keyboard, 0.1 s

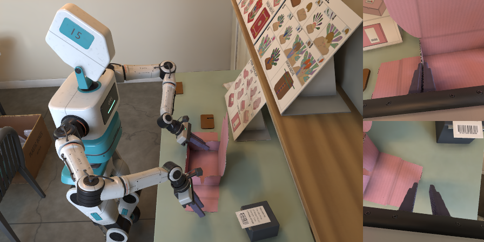R 17 1135 834, 40 92 0, 6 -3 -100, 33. L 63 1141 1218, 76 64 -7, -8 -1 -100, 2. Base. Camera 1171, -3 62 78, 100 6 0

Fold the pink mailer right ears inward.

R> f5 w1 e1 x8 L> x2
